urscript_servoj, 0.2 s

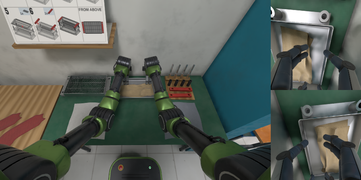R joints -13 33 72 -8 -69 -167, 706 -96 852, -5 0 -100, -100 0 5, 40, tips 0 -29 146, 12 28 146, -12 28 147. L joints -15 35 70 -10 -69 -164, 706 68 852, -6 0 -100, 100 0 -6, 40, tips 0 29 146, 12 -28 147, -12 -28 146. Torso joints 578. Base. Head 0 55. Camera 108 0 1573, 57 0 -82, 0 -100 0
servoj([-0.2189, 0.5794, 1.2574, -0.1436, -1.2032, -2.9153]) # right
rq_move(174) # right
set_thumb([0.000, -0.029, 0.146]) # right
set_index([0.012, 0.028, 0.146]) # right
set_middle([-0.012, 0.028, 0.147]) # right
servoj([-0.2661, 0.6031, 1.2181, -0.1743, -1.1987, -2.8645]) # left
rq_move(174) # left
set_thumb([0.000, 0.029, 0.146]) # left
set_index([0.012, -0.028, 0.147]) # left
set_middle([-0.012, -0.028, 0.146]) # left
set_torso([0.578])
set_base([0.000, 0.000, 0.0000])
set_head([-0.0013, 0.9586])

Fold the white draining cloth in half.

servoj([-0.2234, 0.5622, 1.3046, -0.1449, -1.2333, -2.9153]) # right
rq_move(156) # right
set_thumb([0.000, -0.037, 0.146]) # right
set_index([0.012, 0.037, 0.146]) # right
set_middle([-0.012, 0.036, 0.147]) # right
servoj([-0.2686, 0.5792, 1.2759, -0.1760, -1.2248, -2.8674]) # left
rq_move(155) # left
set_thumb([0.000, 0.037, 0.146]) # left
set_index([0.012, -0.036, 0.147]) # left
set_middle([-0.012, -0.036, 0.146]) # left
set_base([0.000, 0.000, 0.0001])
